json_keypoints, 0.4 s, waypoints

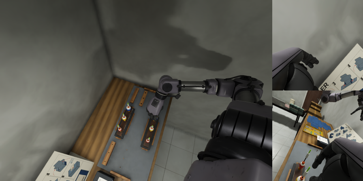R 238 -312 264, -15 10 -98, 2 100 10, 7, tips 15 30 125, 22 62 126, 5 43 74, -11 40 66, -27 37 59. L 450 340 395, 0 0 -100, -100 0 0, 96, tips 15 12 123, 26 -105 124, 5 -106 125, -16 -106 122, -40 -102 103. Base. Head -54 60. Camera 199 -54 987, 29 -40 -87, -81 -58 0
{"right": {"points": [256.2, -324.0, 381.8, 237.6, -325.9, 262.5, 238.2, -298.6, 265.1], "thumb": [14.7, 30.4, 124.5], "index": [21.8, 62.4, 126.0], "middle": [5.0, 43.3, 73.7], "ring": [-11.3, 40.2, 65.9], "little": [-27.0, 37.2, 59.2]}, "left": {"points": [449.7, 339.7, 515.3, 391.8, 339.7, 395.2, 507.8, 339.7, 395.3], "thumb": [15.0, 12.0, 123.1], "index": [25.9, -105.4, 124.4], "middle": [5.0, -106.2, 125.3], "ring": [-16.1, -106.3, 121.7], "little": [-39.7, -102.0, 103.2]}, "base": [0.0, 0.0, 0.000], "head": [-0.948, 1.052]}

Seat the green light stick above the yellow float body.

{"right": {"points": [253.0, -288.9, 352.0, 239.1, -300.8, 232.4, 237.8, -271.0, 233.3], "thumb": [14.8, 28.3, 124.5], "index": [21.7, 64.1, 126.1], "middle": [5.0, 43.3, 73.3], "ring": [-11.4, 40.2, 66.0], "little": [-27.0, 37.2, 59.3]}, "left": {"points": [449.5, 340.0, 515.6, 391.5, 340.0, 395.6, 507.5, 340.0, 395.6], "thumb": [15.0, 11.9, 123.1]}, "base": [0.0, 0.2, 0.000]}
